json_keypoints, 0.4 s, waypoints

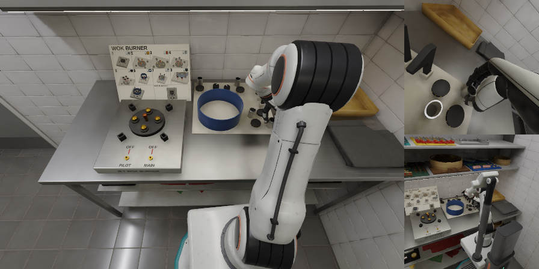R 571 -257 53, 0 0 -100, -10 -100 0, 27, tips 22 42 176, 34 91 178, 9 91 178, -14 57 89, -30 57 80. Base. Camera 16 149 711, 60 -6 -80, -10 -100 0
{"arm": {"points": [570.7, -257.1, 172.8, 572.9, -233.3, 52.8, 568.4, -280.5, 52.8], "thumb": [21.8, 42.2, 176.2], "index": [33.6, 90.8, 177.7], "middle": [8.8, 90.9, 177.7], "ring": [-13.9, 57.0, 89.0], "little": [-29.8, 56.5, 79.7]}, "base": [0.0, 0.0, 0.000]}

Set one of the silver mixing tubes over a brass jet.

{"arm": {"points": [571.0, -253.2, 206.2, 572.5, -236.8, 86.2, 569.4, -269.2, 86.2], "thumb": [21.8, 55.2, 173.2], "index": [32.7, 83.6, 176.7], "middle": [8.1, 83.9, 175.7], "ring": [-13.7, 58.2, 82.5], "little": [-29.8, 57.8, 75.5]}, "base": [0.1, 0.2, 0.000]}
